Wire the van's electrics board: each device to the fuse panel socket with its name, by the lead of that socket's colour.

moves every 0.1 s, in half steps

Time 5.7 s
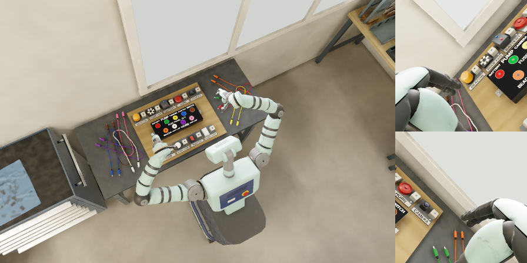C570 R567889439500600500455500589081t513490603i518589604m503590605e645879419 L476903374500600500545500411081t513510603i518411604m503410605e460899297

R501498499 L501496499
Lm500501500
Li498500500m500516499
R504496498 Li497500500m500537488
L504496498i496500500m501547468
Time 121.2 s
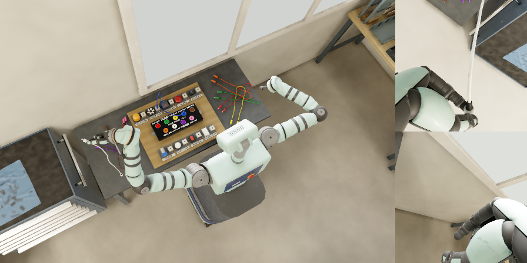C570 R653908476525597495520500598011t513523604i513556605m505537563e697861409 L412802343404505471515423437001t513470604i513451606m505462553e464840305

hold
hold
hold
hold
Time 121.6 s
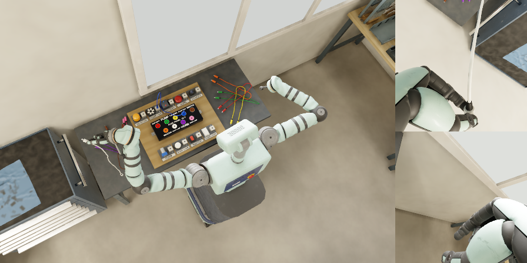C570 R653908476525597495520500598011t513523604i513555605m505537563e697861409 L412802343404505471515423437001t513470604i513451606m505462553e464840305

hold
hold
hold
hold
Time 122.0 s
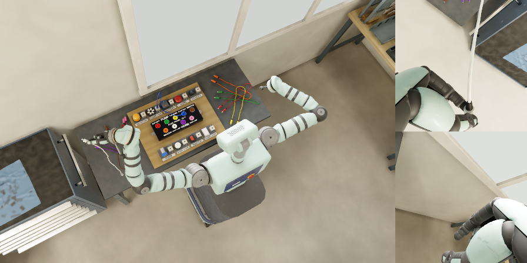C570 R653908476525597495520500598011t513523604i513555605m505537563e697861409 L412802343404505471515423437001t513470604i513451606m505462553e464840305

hold
hold
hold
hold
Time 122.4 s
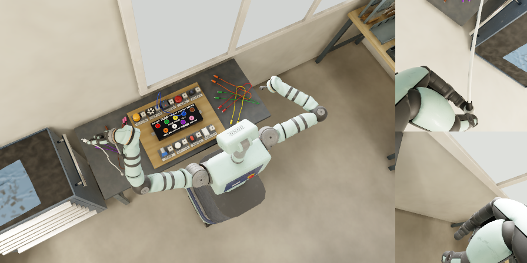C570 R653908476525597495520500598011t513523604i513556605m505537563e697861409 L412802343404505471515423437001t513470604i513451606m505462553e464840305

hold
hold
L520508508
L541520521
L562532532
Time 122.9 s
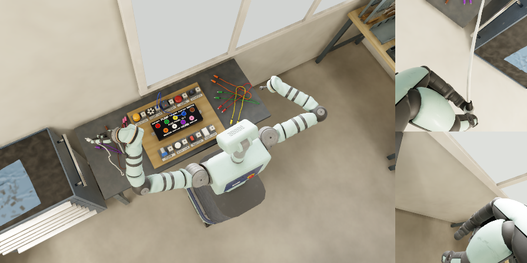C570 R653908476525597495520500598011t513523604i513556605m505537563e697861409 L416804346404504471515424437001t513470604i513451606m505462553e464840304

L581542541
L589550548504502498500
L587554550510504498500
L583560548515502495500
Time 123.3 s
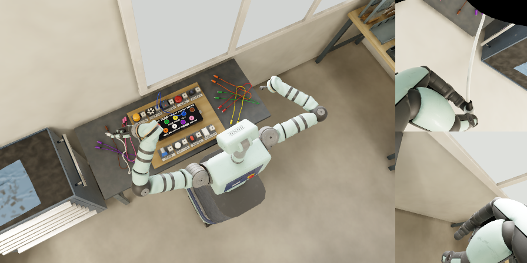C570 R653908476525597495520500598011t513523604i513555605m505537563e697861409 L435816356404504473515426435001t513470604i513451606m505462553e464841303

L576566547520502493500
L569572549522500490500
L562578551521498486500
L555584550522496482500
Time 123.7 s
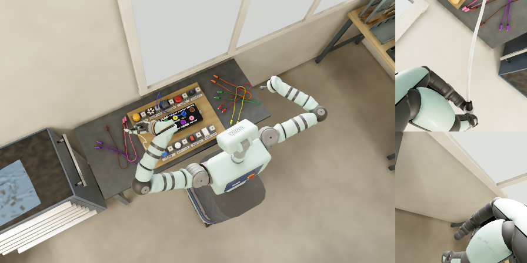C570 R653908476525597495520500598011t513523604i513555605m505537563e697861409 L450832368405514474511435424001t513470604i513451606m505462553e464839305

L549588550523494478500
L548586551523492475500
L546588550521490471500
L545588549522488466500e500488535
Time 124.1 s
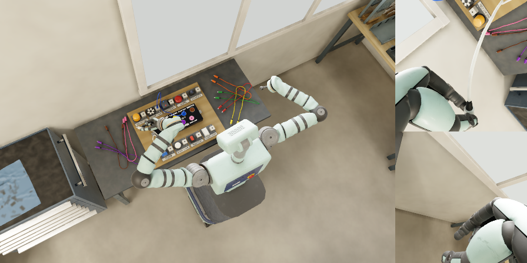C570 R653908476525597495520500598011t513523604i513555605m505537563e697861409 L461853379411535471506447416001t513470604i513451606m505462553e464837312

L543586550524488462500
L543584550523486456500
L543586550522486452500
L541586550522486449500
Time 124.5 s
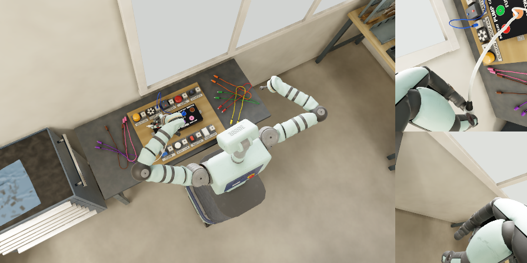C570 R653908476525597495520500598011t513523604i513555605m505537563e697861409 L472874390430564470502460408001t513470604i513451606m505462553e463837320

L539586549521486444500
L536584546521486441500
L535580545520488440500
L532578542518488438500t502477490
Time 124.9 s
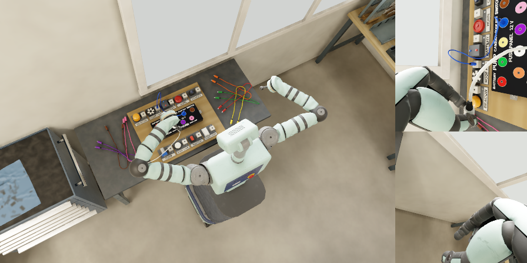C570 R653908476525597495520500598011t513523604i513555605m505537563e697861409 L480891400461588474499471404001t513470604i513451606m505462553e459844325

L529574540518490438500
L526572540515490438500
L525570538515492438500
L524570536515494438500
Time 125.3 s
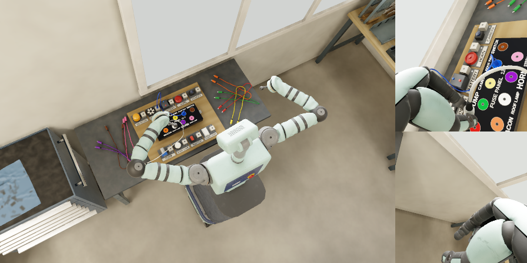C570 R653908476525597495520500598011t513523604i513555605m505537563e697861409 L489911410513598483496484401001t513470604i513451606m505462553e455853326

L524570533514494437500
L520570532514494437500
L517572532514496440500
L514570526512496451500
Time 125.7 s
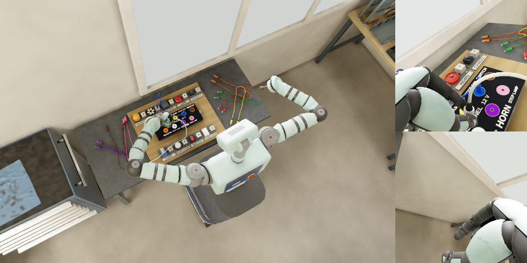C570 R653908476525597495520500598011t513523604i513556605m505537563e697861409 L496926418556582492494494400001t512470604i513451606m505462553e452869330

L511564518508496464500
L506546508506498478500
L501528501504498490500t502480492i504523490
L501512499t502482493i504521491
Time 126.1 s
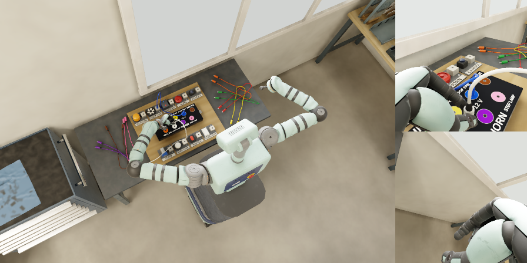C570 R653908476525597495520500598011t513523604i513555605m505537563e697861409 L498937421571570495495499400001t512470604i513451606m505462553e451883331

Lt501488496i502514495
L500498500500500500500t502489497i501513496
hold
Li502513495
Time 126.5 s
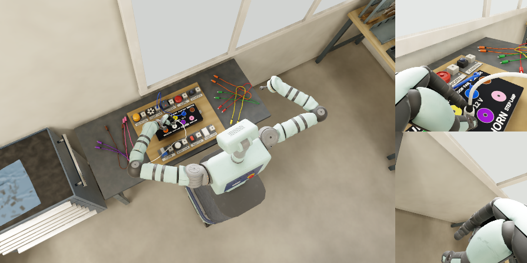C570 R653908476525597495520500598011t513523604i513555605m505537563e697861409 L498937421571570496495499400002t511471605i513451606m505462553e451883332

hold
L501498496
L500508497e501520499
L499520499t503487496i502512496e503534500
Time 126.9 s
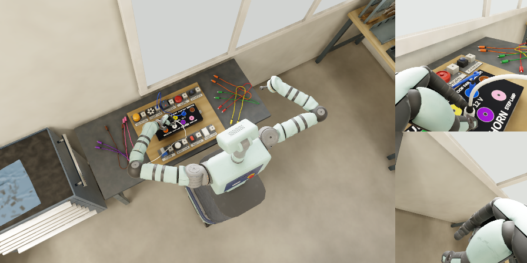C570 R653908476525597495520500598011t513523604i513556605m505537563e697861409 L498938421571570496495499400002t511471605i513451606m505462553e451885331

L500532497500500497500
L500536497
L499528499
L499516499
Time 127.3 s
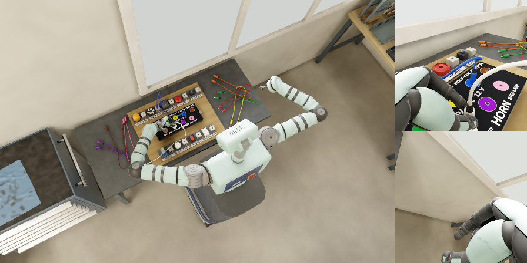C570 R653908476525597495520500598011t513523604i513556605m505537563e697861409 L497946421572569495495499400002t512471605i513451606m505462553e452892332

L500510497
L501508499
L501506499
L501506499
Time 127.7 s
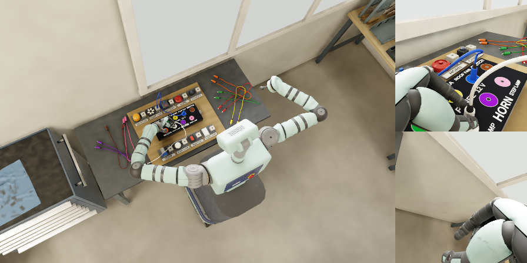C570 R653908476525597495520500598011t513523604i513555605m505537563e697861409 L498948421572569495495499400002t512471605i513451606m505462553e452893332

hold
L500502497t503485494i502514495
Lt503482493i503516494
Lt503481492i503519492
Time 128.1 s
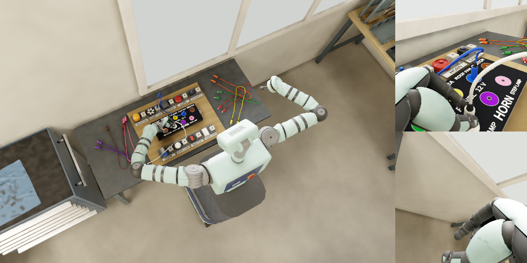C570 R653908476525597495520500598011t513523604i513555605m505537563e697861409 L497949421572569496495499400001t513471604i513451606m505462553e452894332

L501500499t503479492i504521491
Lt503478491i501524489
Lt503477490i500525488
Li503525488
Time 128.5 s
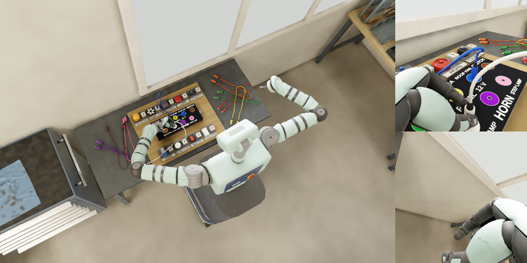C570 R653908476525597495520500598011t513523604i513555605m505537563e697861409 L497949421572569496495499400001t513470604i514451606m505462553e452894332

hold
hold
L500502494
L498504493
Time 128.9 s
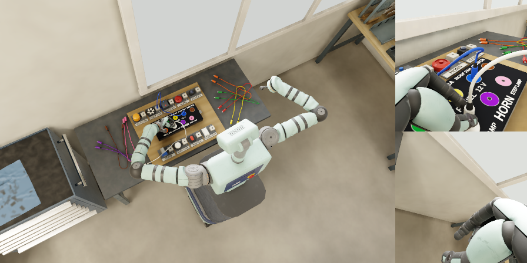C570 R653908476525597495520500598011t513523604i513555605m505537563e697861409 L497949421572569496495499400001t513470604i513451606m505462553e452894332

L500506494e501514496
L500508494e503518497
L501510493
L500512492
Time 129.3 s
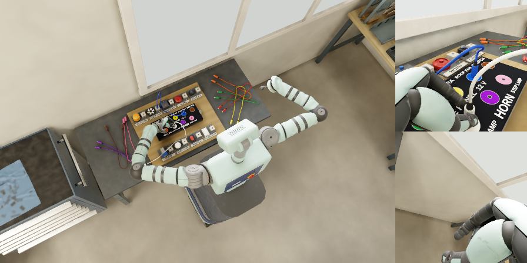C570 R653908476525597495520500598011t513523604i513556605m505537563e697861409 L497950421572569496495499400001t514470604i513451606m505462553e452896331

L498514493
L498514493
L501514493
L501514493
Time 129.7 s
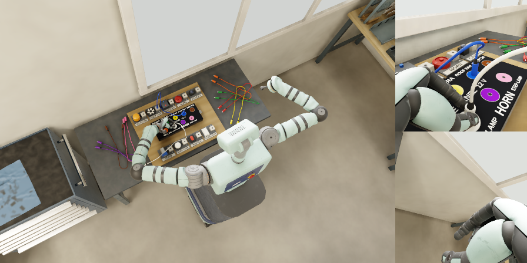C570 R653908476525597494520500598011t513523604i513556605m505537563e697861409 L497951420572569496495500400001t515470604i514451606m505462553e453897331

hold
hold
L500508492
L500510492
L501512493
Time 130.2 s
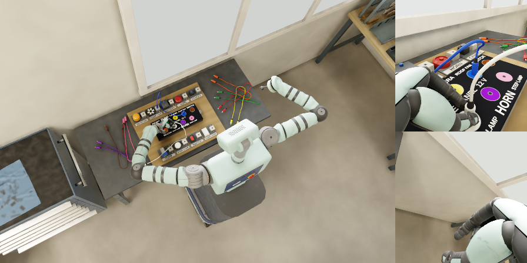C570 R653908476525597495520500598011t513523604i513556605m505537563e697861409 L497951420572569496495500400000t515469604i513450606m505462553e453897331

Lt500478490
L500512492
hold
L501506493
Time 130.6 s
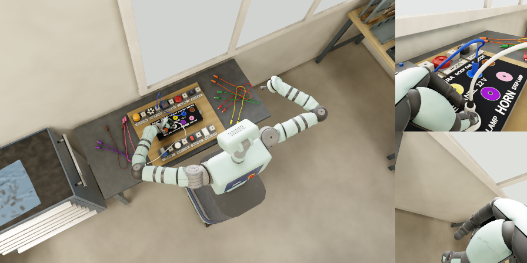C570 R653908476525597495520500598011t513523604i513556605m505537563e697861409 L497951420572569496495500400000t515469604i513450606m505462553e453897331

L503500494
L504498496
L503496497
L501496496
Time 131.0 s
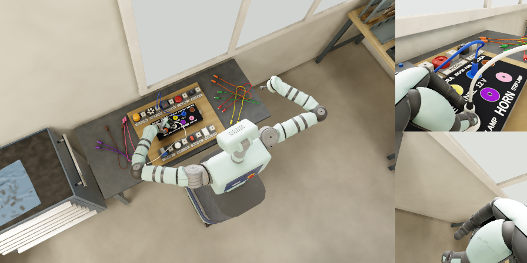C570 R653908476525597495520500598011t513523604i513555605m505537563e697861409 L497951421572569496495499400000t514469604i513450606m505462553e453897331

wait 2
L501496496t501489496i502514495
Lt501500500i500501500
Lt500501500i500499500
Lt500501500i500499500
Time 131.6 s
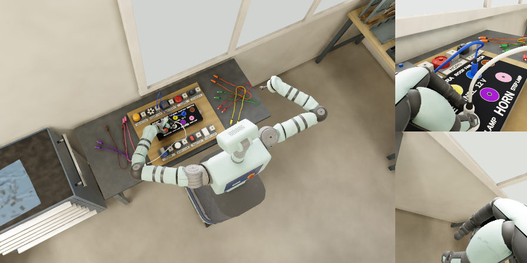C570 R653908476525597495520500598011t513523604i513556605m505537563e697861409 L497951420572569496495499400003t514471604i513447607m505462553e453896331

Lt500502500i500499500
Lt500503500i500499499
Lt500506500i500495498m500501504
L501498499
Lt499503500i500498499m500501506
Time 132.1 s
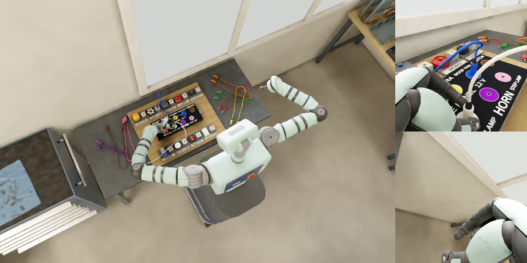C570 R653908476525597495520500598011t513523604i513555605m505537563e697861409 L498951420572569495495499400010t513475604i513443605m505463555e453896331

Lm500500504
L496492499i500502500m500499503
L489480498m500499503
L482464499m500500502
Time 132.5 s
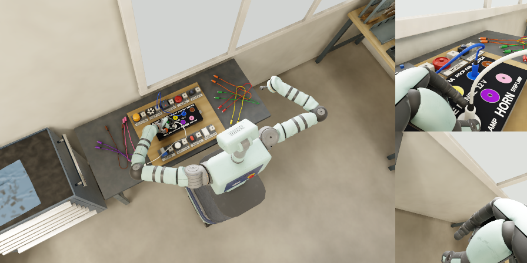C570 R653908476525597495520500598011t513523604i513555605m505537563e697861409 L496949420572569495495499400011t513477604i513444605m505463560e452895331

L477446498m500500502
L479436497500500503500
L486436495500498508500m500500501
L490450491501496511500
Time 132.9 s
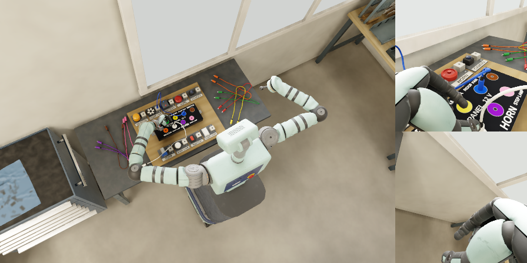C570 R653908476525597495520500598011t513523604i513556605m505537563e697861409 L492937420570572496496499400010t513477604i513444605m506463562e451887328

L489466488501496511500
L491482489
L495492493500498503500
hold
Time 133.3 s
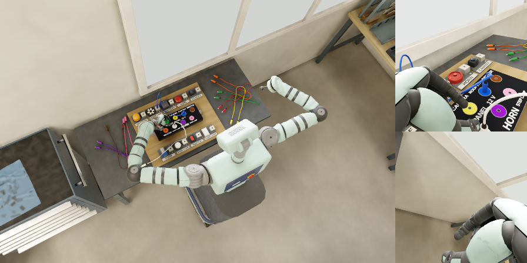C570 R653908476525597495520500598011t513523604i513556605m505537563e697861409 L490932418566575498498499400010t513477604i513444605m506463562e451882326

hold
hold
B496498500
B484494500
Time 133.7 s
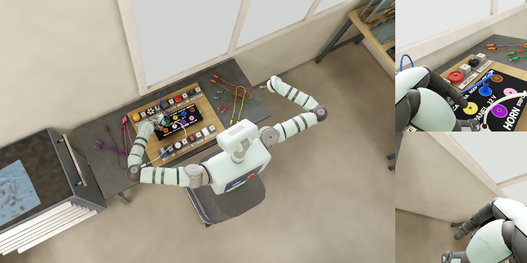C570 R653908476525597494520500598011t513523604i513556605m505537563e698861409 L490933418566575498498499400010t513477604i513444605m506463562e451882325

B470489500
B460486500
B459485500
B466488500
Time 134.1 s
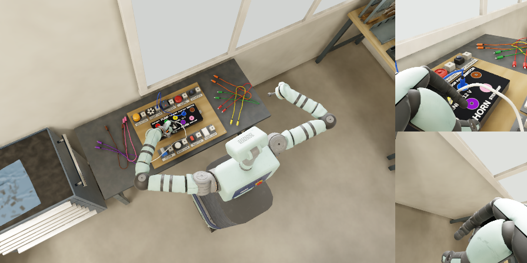C570 R667907463525597495520500598011t513523604i513555605m505537563e710861397 L503932406565576498498499400010t513477604i513444605m506463562e464882313

B480493500
hold
hold
hold
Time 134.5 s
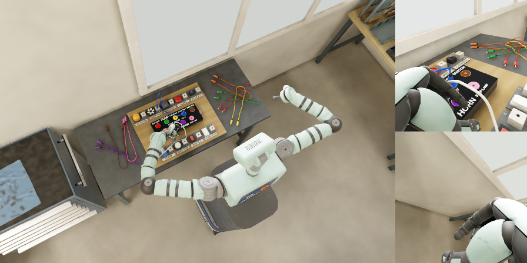C570 R671908460525597495520500598011t513523604i513555605m505537563e713860395 L508932403565576498498499400010t513477604i513444605m506463562e468883311

hold
hold
hold
hold
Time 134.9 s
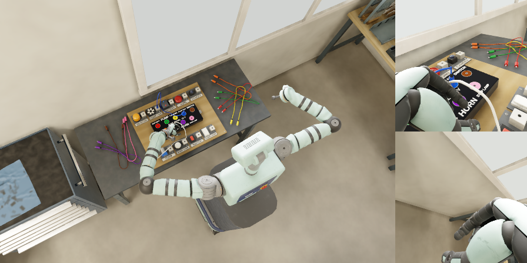C570 R670908460525597495520500598011t513523604i513555605m505537563e714861394 L507932403565576498498499400010t513477604i513444605m506463562e467882310

hold
hold
hold
L491488483500498508500
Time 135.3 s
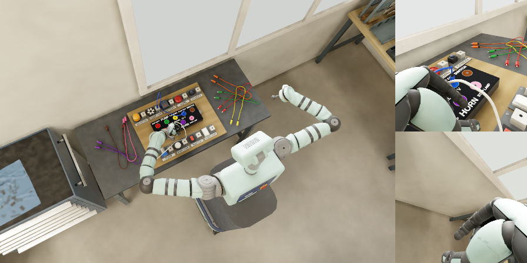C570 R670908462525597494520501598011t513523604i513556605m505537563e714861394 L506933404566575498498499400010t513477604i513444605m506463562e467882311

L476482470499494518500
L457482453500490530500
L439484439499488540500
L430488431498486544500
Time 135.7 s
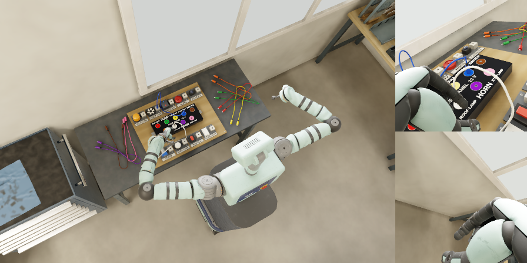C570 R670908461525597495520500598011t513523604i513556605m505537563e714861394 L497930395548588502505499400010t513477604i513444605m506463562e468872300

L427492428497484545500
L427494428494484546500
L429496430491484546500
L427498431490484547500
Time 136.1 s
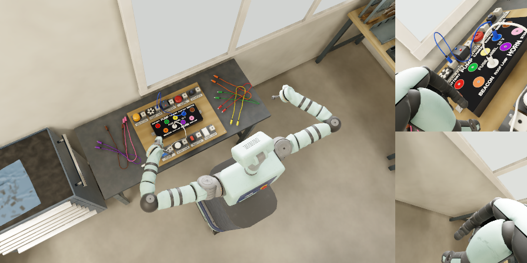C570 R670908461525597495520500598011t513523604i513556605m505537563e714861394 L479929379514599503518500402010t513477604i513444605m506463562e474862286

L426500430490484547500
L427508431487484547500
L432520435485484546500
L441544443484484545500
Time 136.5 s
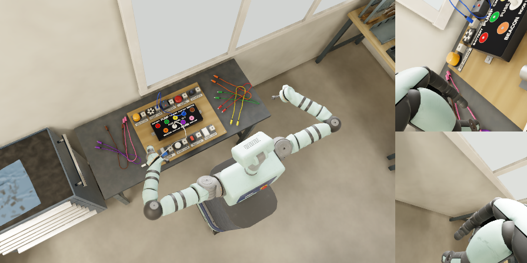C570 R670908461525597495520500598011t513523604i513556605m505537563e714861394 L462932364479598494530500405010t513477604i513444605m506463562e478858278

L451568456482484543500
L470578473485486538500
L488576486487490529500
L498560496492494517500
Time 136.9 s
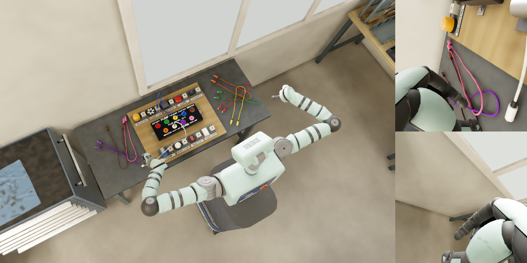C570 R670908461525597495520500598011t513523604i513556605m505537563e714861394 L454946357457588481539500408010t513477604i513444605m506463562e473866284

L503540500498498509500
L504518498
hold
L501498499
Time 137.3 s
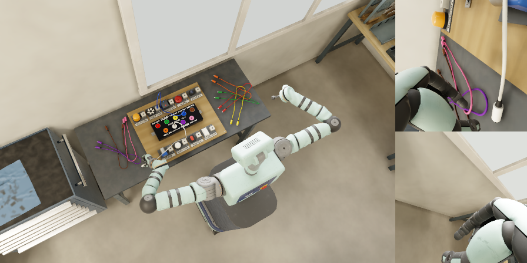C570 R670908461525597495520500598011t513523604i513555605m505537563e714861394 L453953357452585479541500409010t513477604i513444605m506463562e472871286

hold
L500500500
L500508497
L501518496500500497500e496506513
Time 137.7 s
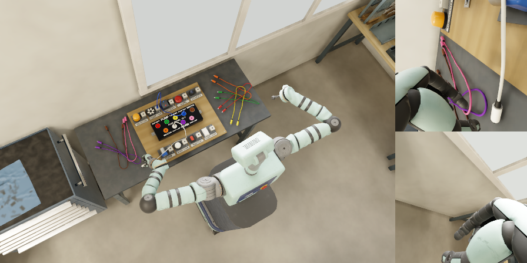C570 R670908461525597495520500598011t513523604i513556605m505537563e714861394 L453954357452585479541500409010t513477604i513444605m506463562e471872287

L501532496501500496500
L501540499
L501534499
L501520499
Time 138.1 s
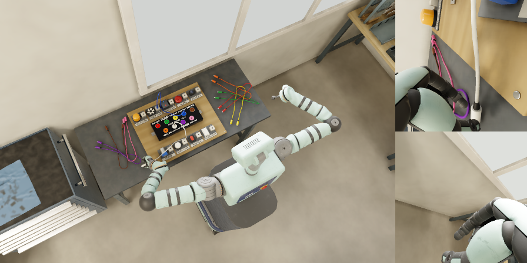C570 R670908461525597495520500598011t513523604i513555605m505537563e714860394 L453962357453586479541500409010t513477604i513444605m506463562e470875290

L501512499
L500504497
L500500497
L501498499
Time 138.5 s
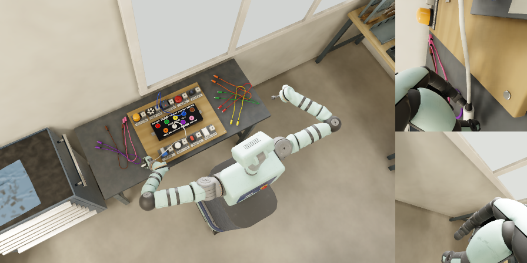C570 R670908461525597495520500598011t513523604i513556605m505537563e714860394 L453964357453586479541500409010t513477604i513444605m506463562e470877290

hold
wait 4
L503496497
hold
hold
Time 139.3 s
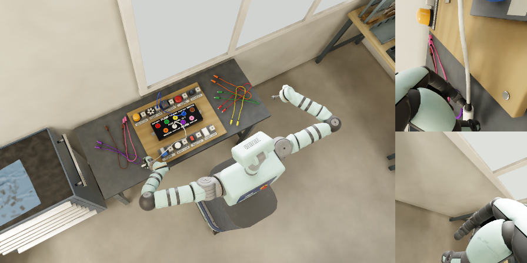C570 R670908461525597495520500598011t513523604i513555605m505537563e714860394 L454964357453586479541500409010t513477604i513444605m506463562e470877290

hold
Lt500496500i500503500
hold
Lt500496500i500503500
Lt500496500i500503500
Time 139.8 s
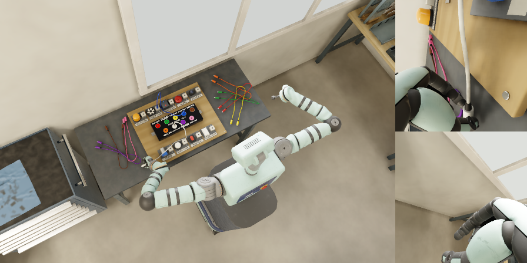C570 R670908461525597495520500598011t513523604i513555605m505537563e714860394 L454964357453586479541500409005t513473604i513447605m506463562e470877290

Li500503500
Lt500496500i500504500
Lt500497499
Lt501488496i502511496m500500498
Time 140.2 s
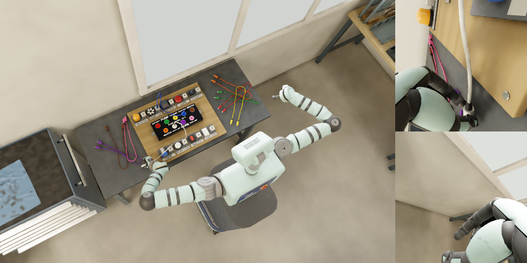C570 R670908461525597495520500598011t513523604i513556605m505537563e714860394 L454964357453586479541500409002t513471604i513449606m506463562e470877290

Lt502481492i503519492m500500497
Lt502479491i504520491
L501494499t502478491i504521491m500500497
L501488499t502479491
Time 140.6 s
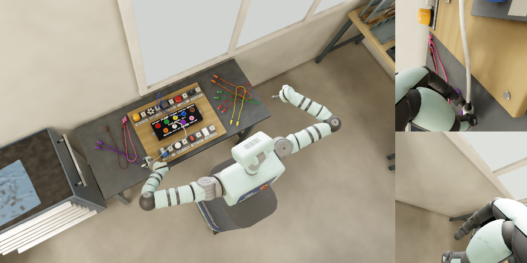C570 R670908461525597495520500598011t513523604i513555605m505537563e714860394 L454964357453586479541500409000t513469604i513450605m506463559e470877290

L500478497m500500497
L499468499
L501458499
L501450499t503479491i504521490m500500498
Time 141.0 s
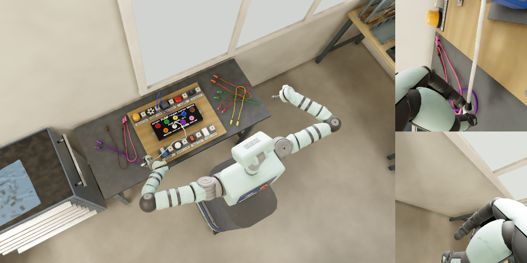C570 R670908461525597495520500598011t513523604i513555605m505537563e714860394 L454956357453586479541500409000t513469604i513450605m506463556e471872288

L501452499
L501462499
L501476499m500500498
L501488499
